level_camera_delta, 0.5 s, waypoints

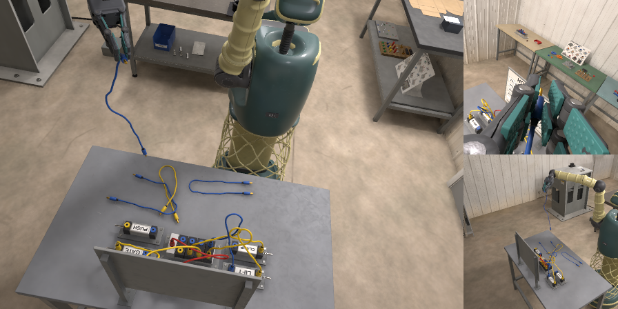R -207 502 680, 40 36 -84, -90 0 -43, 13. Base. Camera 1299, 9 79 61, 99 -11 0

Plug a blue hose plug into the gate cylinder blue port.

R520650500534446527493 B500500500
